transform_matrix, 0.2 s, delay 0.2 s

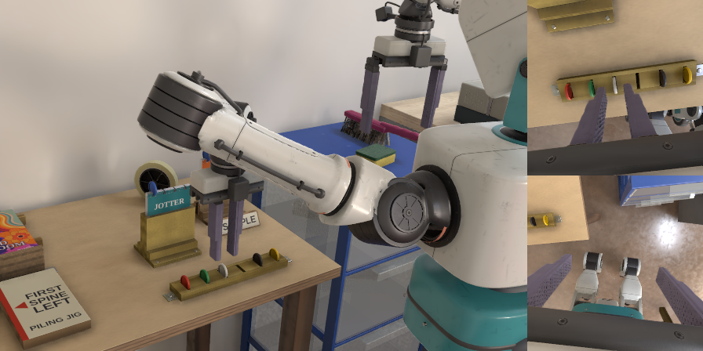R 372 14 295, 0 0 -100, 0 -100 0, 128. L 369 355 67, 0 0 -100, 24 -97 0, 26. Base. Camera -583 712 671, 84 -37 -40, -38 -92 8
right matrix: 1.000 -0.001 0.000 0.372 -0.001 -1.000 0.001 0.014 0.000 -0.001 -1.000 0.295; gripper: 0.128
left matrix: 0.971 0.238 -0.004 0.369 0.238 -0.971 -0.003 0.355 -0.005 0.002 -1.000 0.067; gripper: 0.026
base: 0.000 0.000 0.000

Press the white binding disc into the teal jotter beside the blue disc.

left matrix: 0.971 0.238 -0.005 0.369 0.238 -0.971 -0.004 0.355 -0.005 0.002 -1.000 0.050
